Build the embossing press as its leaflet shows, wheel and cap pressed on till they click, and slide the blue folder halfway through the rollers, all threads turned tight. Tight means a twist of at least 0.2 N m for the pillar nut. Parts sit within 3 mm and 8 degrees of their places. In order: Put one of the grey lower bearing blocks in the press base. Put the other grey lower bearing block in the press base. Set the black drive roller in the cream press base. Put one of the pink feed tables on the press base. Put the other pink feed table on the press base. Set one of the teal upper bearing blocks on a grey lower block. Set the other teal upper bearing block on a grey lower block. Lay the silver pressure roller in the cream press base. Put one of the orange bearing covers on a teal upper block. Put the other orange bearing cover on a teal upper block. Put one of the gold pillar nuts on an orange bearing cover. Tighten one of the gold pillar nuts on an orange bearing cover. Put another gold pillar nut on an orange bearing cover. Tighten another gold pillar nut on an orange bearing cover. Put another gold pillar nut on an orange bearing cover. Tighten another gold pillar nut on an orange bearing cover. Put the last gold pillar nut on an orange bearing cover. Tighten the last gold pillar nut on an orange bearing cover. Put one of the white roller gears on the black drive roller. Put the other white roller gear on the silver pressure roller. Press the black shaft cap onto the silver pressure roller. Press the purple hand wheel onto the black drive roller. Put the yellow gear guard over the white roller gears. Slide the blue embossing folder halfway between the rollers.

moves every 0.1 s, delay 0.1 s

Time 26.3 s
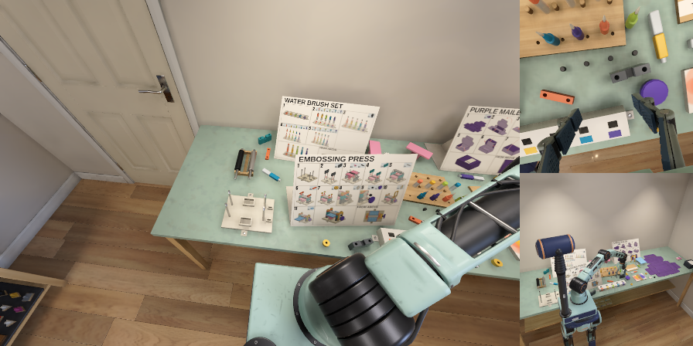C553 R690667320500600500600500493094e615560293 E506553

R496485501500499500500
R493478502
R491477502
R494483501
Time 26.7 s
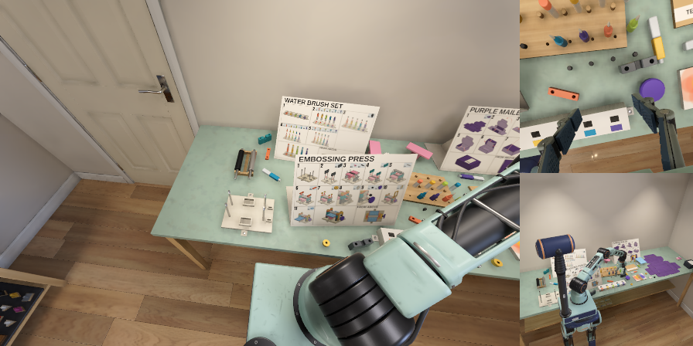C553 R688660320500600500600500494094e613555293 E506553

R497492500
R499499500499499501500
hold
R501500500500500500500
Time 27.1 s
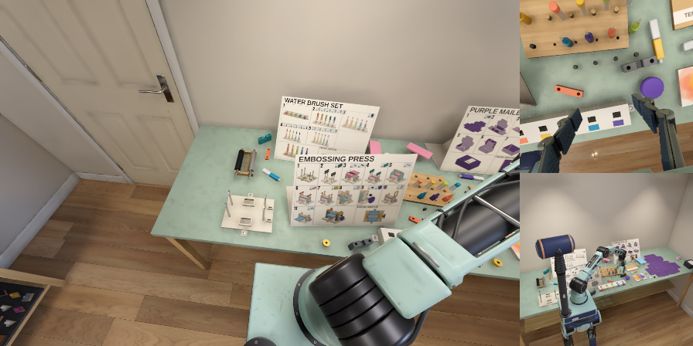C553 R687657321500600499600500495094e611551293 E506553

B501498500
B505492500
R500501500 B510484500
B515476500
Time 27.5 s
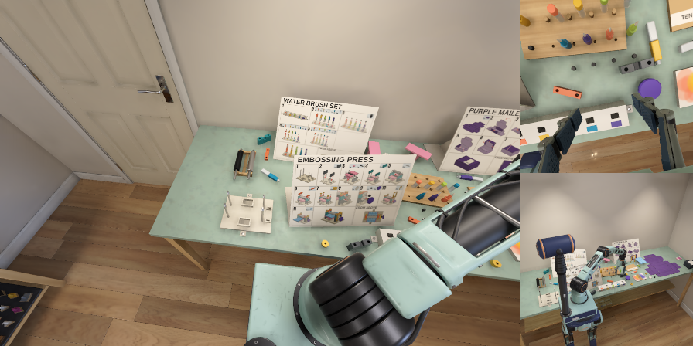C553 R687656320500600500600500495094e611551293 E506553

B517472499
B516473499
R500500500 B514478500
B509486500
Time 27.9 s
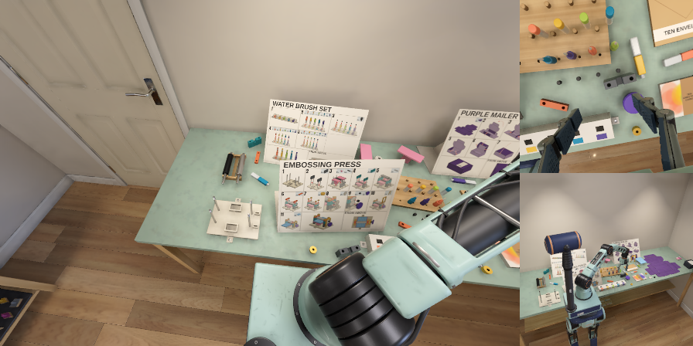C553 R686657320500600500600500495094e611551293 E506553

B504494500
hold
hold
hold
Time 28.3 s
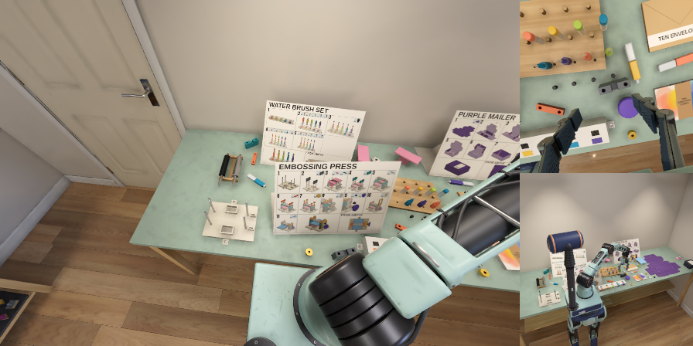C553 R687657320500600500600500495094e611551293 E506553

hold
hold
R500510500
R499520500
R499524501
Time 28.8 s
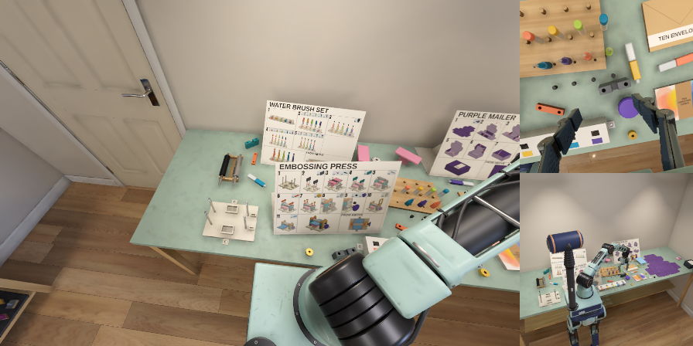C553 R687658320500600500600500495094e612552294 E506553

R499521501
R500513500
hold
hold
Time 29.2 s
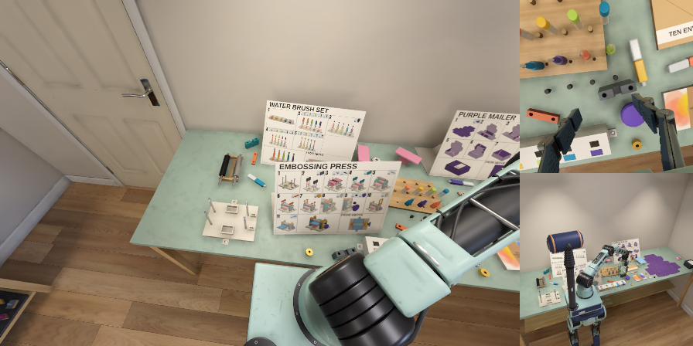C553 R686667321500600500600500495094e613556294 E506553

hold
hold
R507503504
R514508508500499500500
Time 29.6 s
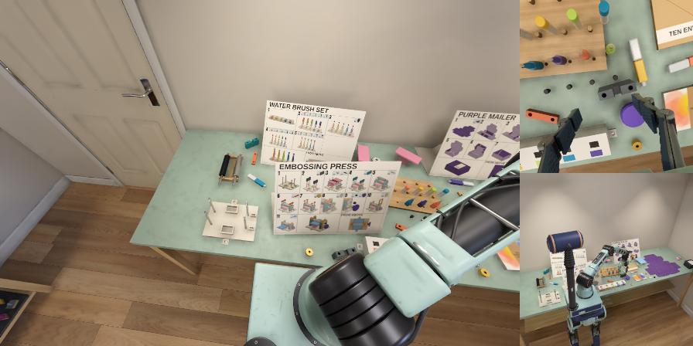C553 R687667321500600500600500495094e613556294 E506553

R515516509
R513521507500499500500
R508520504
R504516501
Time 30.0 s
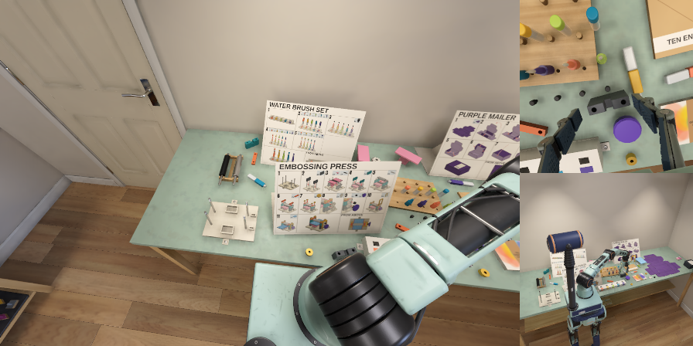C553 R693674324499600499600501496094e617569295 E506553

R501508500
hold
hold
R500500500500500500473
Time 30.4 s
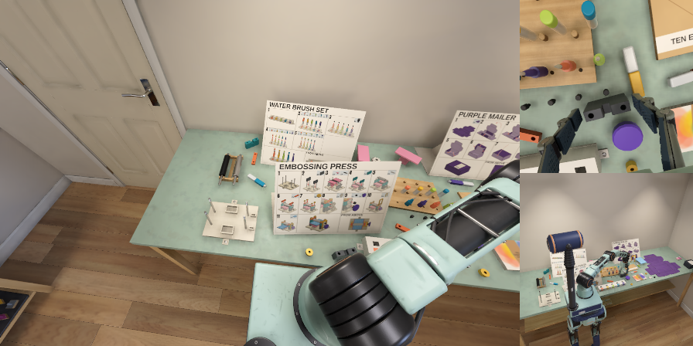C553 R693677324500600500600500496094e618573295 E506553

R500500500
hold
hold
hold
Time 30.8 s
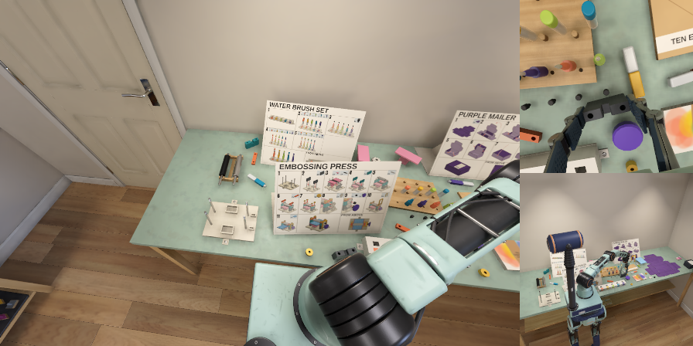C553 R693677324500600500600500496075e618573295 E506553

hold
R500498500
R500490500
R500479500
R500466500
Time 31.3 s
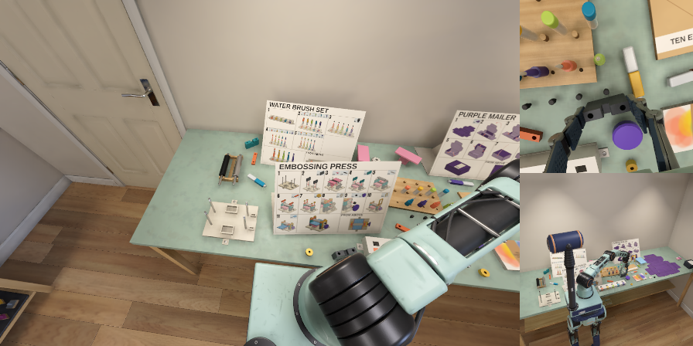C553 R693676324500600500600500496075e617572295 E506553

R499455500
R497445500
R496438501500499500500
R493436502
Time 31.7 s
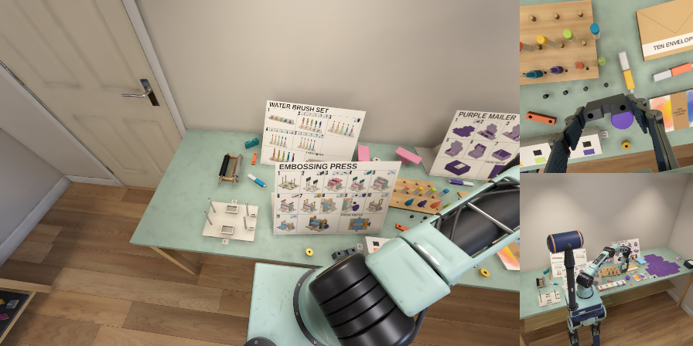C553 R693657324500600500600500496075e615560294 E506553

R489434503500498501500
R483436504500497501500
R477437506500496501500
R467443508500494501500
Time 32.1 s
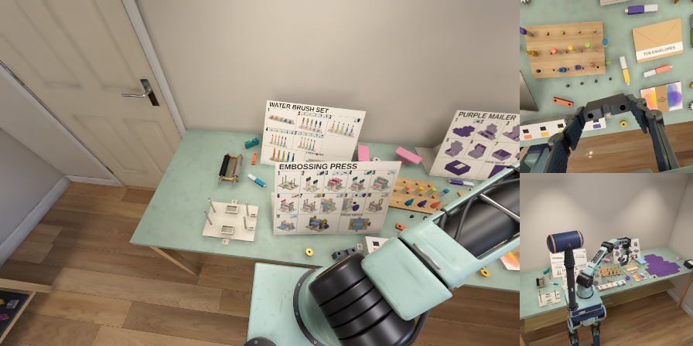C553 R688629325500600500600500499075e607544292 E506553

R458452510500492501500
R447467513500490500500
R439481516499489500500
R434492517499489501500
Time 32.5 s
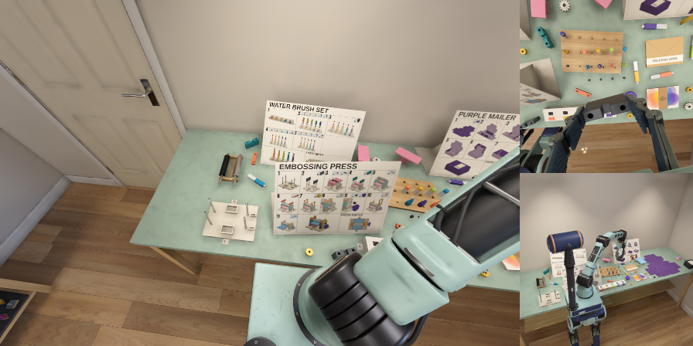C553 R667607330501600501599499513075e587520289 E506553

R434498518500488501500
R434500517500488501500
R434499517500488501500
R434500517499488501500
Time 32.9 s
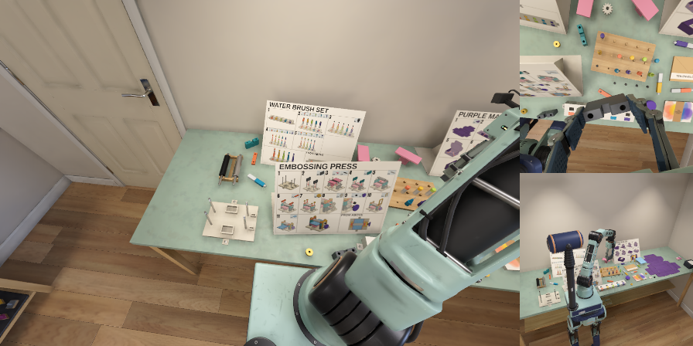C553 R641606337501600501596499528075e573510286 E506553

R434500517499488501500
R435500517500488501500
R434499517500488502500
R435499517500488501500
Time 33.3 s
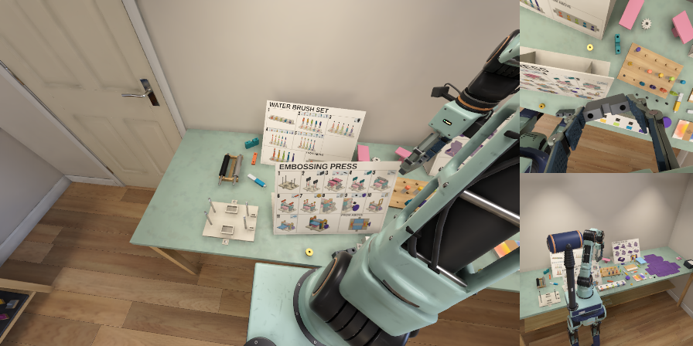C553 R609606345501600500588499548075e556503280 E506553

R434500517500488501500
R434500516500488501500
R435500515500488501500
R433500513500488501500
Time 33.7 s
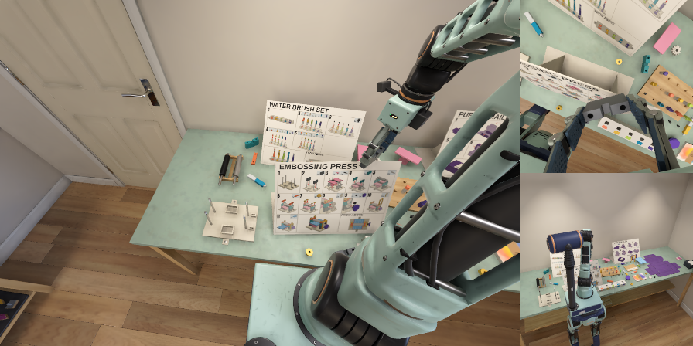C553 R584606351501600500579499561075e550501277 E506553

R432499510500488501500
R432499504500488501500
R433500499500489501500
R433500495500489501500
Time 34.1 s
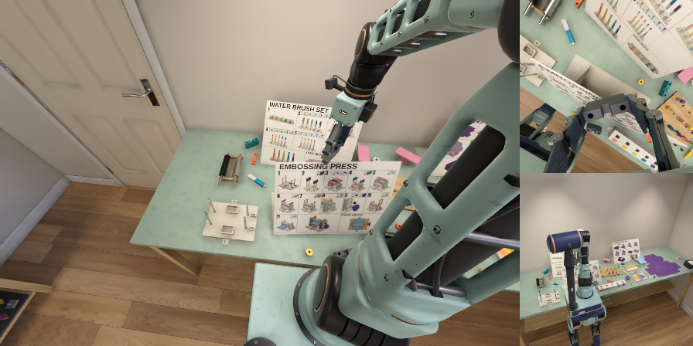C553 R554606355501600500567499575075e543500275 E506553

R434499491500488501500
R434500486500488501500
R434500483500489501500
R434500482500489501500
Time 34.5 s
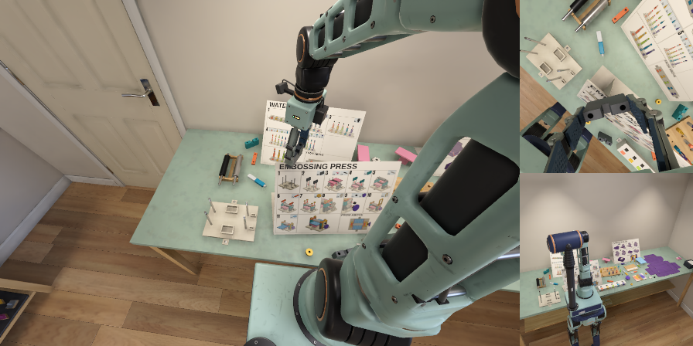C553 R525606351501600501553499585075e538499272 E506553

R435500482499489501500
R435500482499489501500
R435500482500489501500
R434501481500489501500
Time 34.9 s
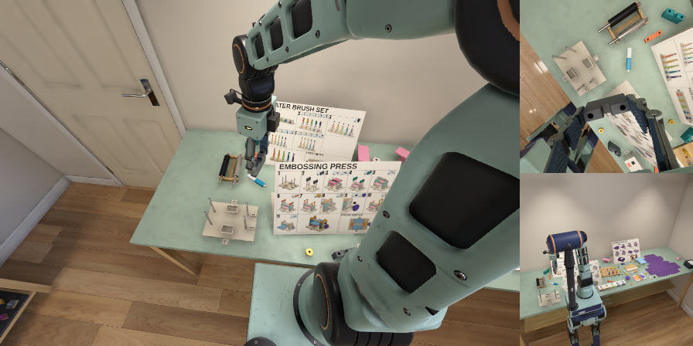C553 R496607342501600500538499593075e534499273 E506553

R436504482500489501500
R438513483499490501500
R442523483500490501500
R452538486500492501500
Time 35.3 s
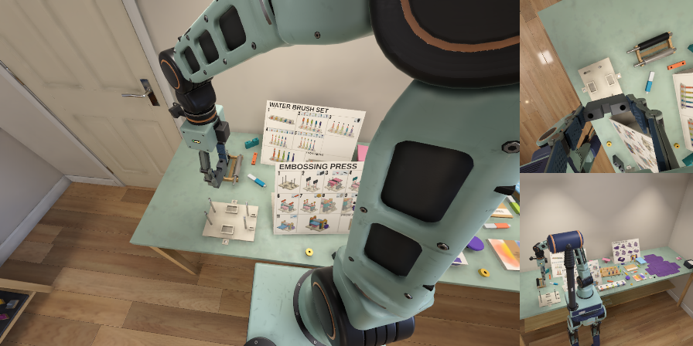C553 R467609334501600500522500598075e527502282 E506553

R464551490500494501500
R480555495
R492552498500498502500
R498539500
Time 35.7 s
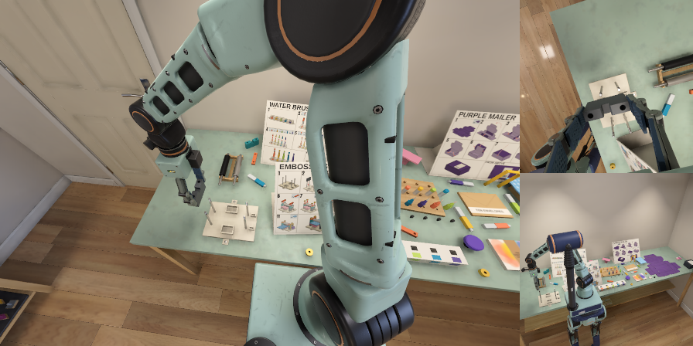C553 R451629329501600500513500599075e516510296 E506553

R501526501
R502513501
hold
hold
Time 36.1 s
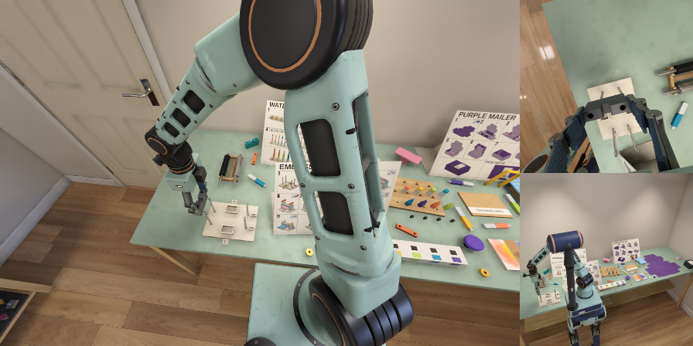C553 R450642329500600500511500599075e512515302 E506553

hold
hold
R502500501500500499500
R503501503
R504502504
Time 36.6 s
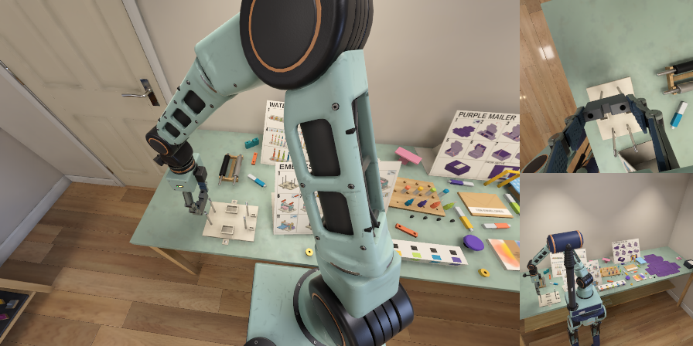C553 R451642329500600500512500599075e512515302 E506553

R505502504500500499500
R504502503
R503502503
R503503502
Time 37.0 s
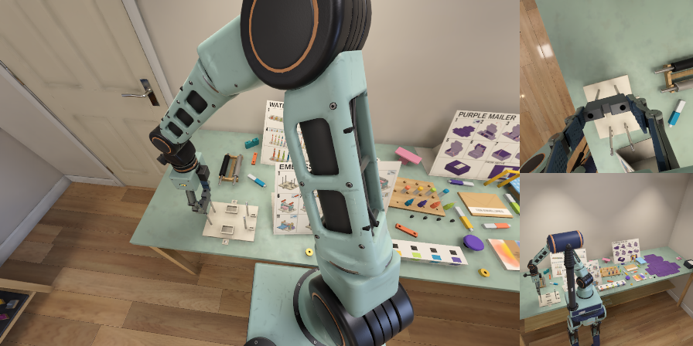C553 R453643331501600500512500599075e512515303 E506553

R502504501
R500505500
R499505499
R500505499
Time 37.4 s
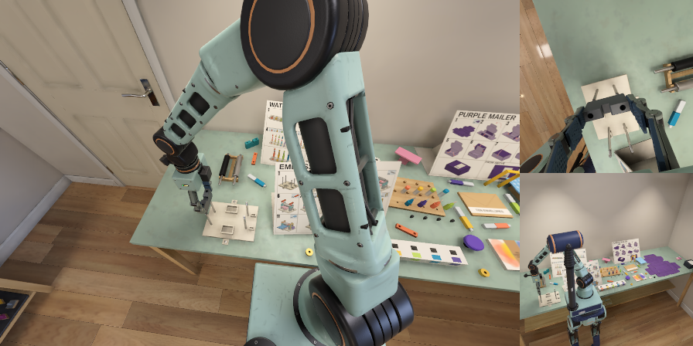C553 R453645332501600500512500599075e511516304 E506553

R500504500
R501503500
hold
hold
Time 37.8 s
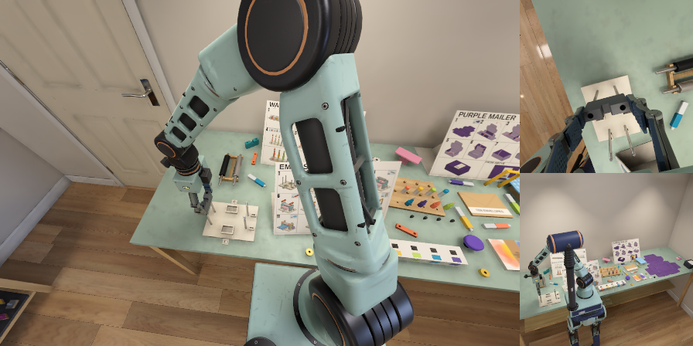C553 R453647331501600500512500599075e511517304 E506553

R501508500
R501517500
R501525500
R501529500
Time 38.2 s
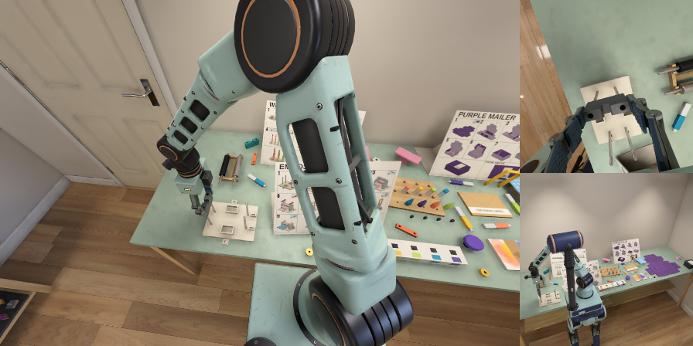C553 R453650331501600500512500599076e509518306 E506553

R502534501
R502531500
R502529500
R503528500
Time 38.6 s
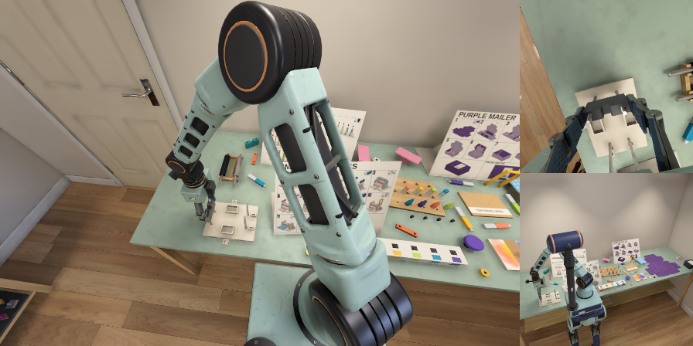C553 R453664331501600500511500599075e504525311 E506553

R503522500
R503515500
R503508500
hold
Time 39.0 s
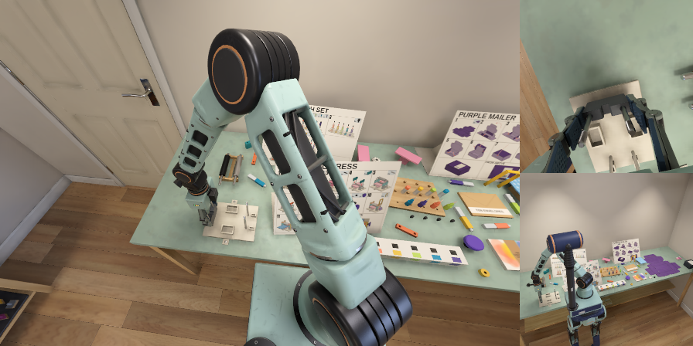C553 R453673331501600500511500599075e499531314 E506553

hold
hold
R500499500500500500500
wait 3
R501500500500500500511
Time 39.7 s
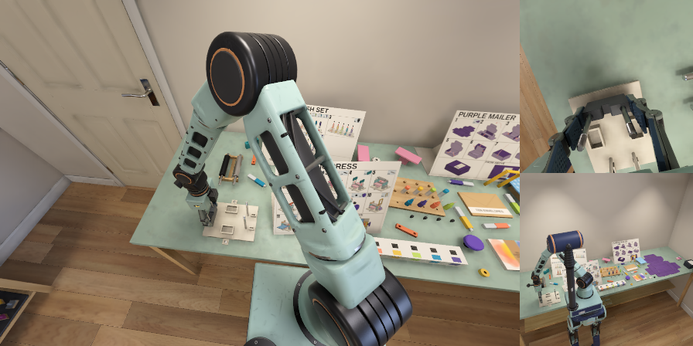C553 R453674331501600500511500599075e499531314 E506553

R502500500
R502500500500501499500
hold
R499500499500500500500
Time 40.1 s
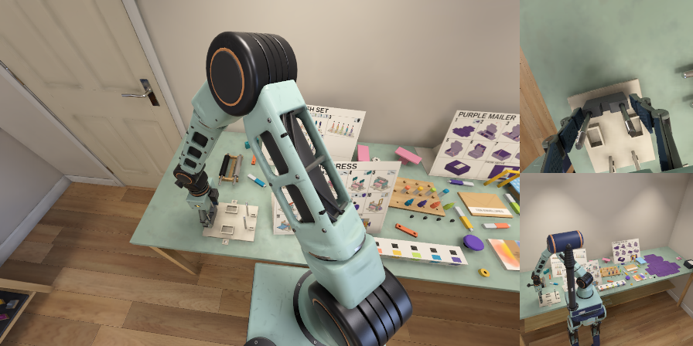C553 R454674331502600500512500599086e499531314 E506553

hold
R500500500
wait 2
R500489500500500500508
R500475500
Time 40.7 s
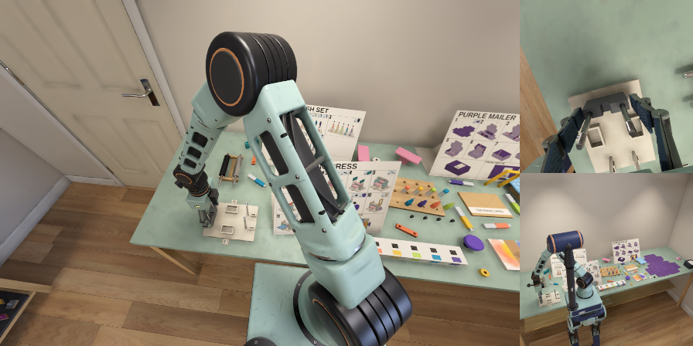C553 R454674331502600500512500599086e499531314 E506553

R501458499
R505445499499502500500
R518443496497505499500
R532448493496509499500
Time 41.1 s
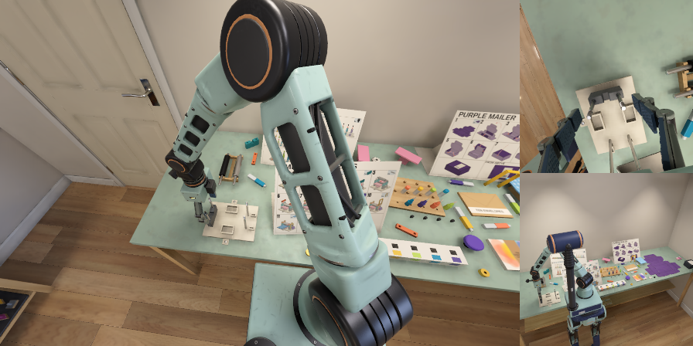C553 R455657331501600500513500599094e507521308 E506553

R547460489494514498500
R559475486492518497500
R564488485492519497500
R566495485492520496500
